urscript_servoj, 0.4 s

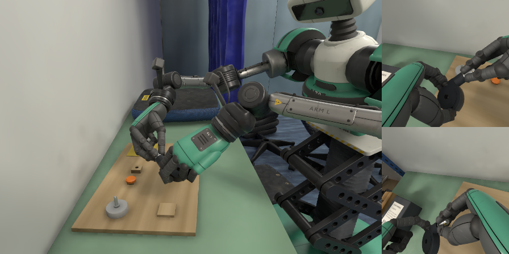R joints 89 9 -62 62 80 -50 61, 681 147 147, -24 82 -51, 95 11 -28, 1, tips 15 38 124, 24 52 126, 6 55 126, -10 44 56, -22 42 51. L joints 98 62 -81 110 53 -58 92, 641 191 119, 21 -44 -87, -90 -43 0, 36, tips 13 -20 124, 21 -71 125, 6 -70 126, -10 -43 56, -22 -42 51. Torso joints 116. Camera 707 638 412, -20 -90 -39, -98 22 -2
servoj([1.5462, 0.1626, -1.0780, 1.0800, 1.3927, -0.8662, 1.0694]) # right
rq_move(253) # right
set_thumb([0.015, 0.038, 0.124]) # right
set_index([0.024, 0.052, 0.126]) # right
set_middle([0.006, 0.055, 0.126]) # right
set_ring([-0.010, 0.044, 0.056]) # right
set_little([-0.022, 0.042, 0.051]) # right
servoj([1.7059, 1.0876, -1.4070, 1.9269, 0.9205, -1.0155, 1.6118]) # left
rq_move(160) # left
set_thumb([0.013, -0.020, 0.124]) # left
set_index([0.021, -0.071, 0.125]) # left
set_middle([0.006, -0.070, 0.126]) # left
set_ring([-0.010, -0.043, 0.056]) # left
set_little([-0.022, -0.042, 0.051]) # left
set_torso([0.116])

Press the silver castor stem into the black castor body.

servoj([1.5329, 0.1397, -1.0944, 1.0852, 1.3703, -0.8512, 1.0923]) # right
rq_move(254) # right
set_thumb([0.016, 0.048, 0.121]) # right
set_index([0.023, 0.045, 0.124]) # right
set_middle([0.006, 0.049, 0.123]) # right
set_ring([-0.010, 0.044, 0.055]) # right
servoj([1.7098, 1.0791, -1.4026, 1.9267, 0.9206, -1.0095, 1.6120]) # left
rq_move(201) # left
set_thumb([0.017, -0.049, 0.116]) # left
set_index([0.022, -0.056, 0.121]) # left
set_middle([0.006, -0.057, 0.121]) # left
set_ring([-0.011, -0.043, 0.056]) # left
set_little([-0.021, -0.041, 0.051]) # left
